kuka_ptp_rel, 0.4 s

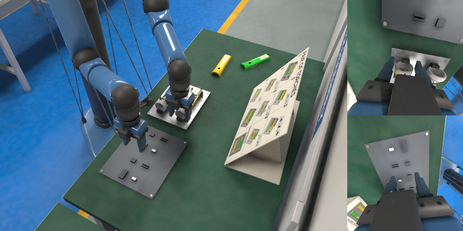R joints 22 14 96 0 -110 62, 481 -381 100, 0 0 -100, -100 -10 0, 50. L joints -40 37 47 0 -84 -44, 509 -149 39, 0 0 -100, -99 -10 0, 57. Torso joints 717. Base. Camera 943 -802 940, -38 54 -75, 83 56 -2

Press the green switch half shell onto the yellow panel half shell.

R: PTP_REL {A1 -0.06, A2 -0.01, A3 0.04, A4 -0.03, A5 -0.03, A6 0.05}
L: PTP_REL {A1 1.45, A2 -3.11, A3 11.88, A4 0.04, A5 -8.67, A6 -2.44}
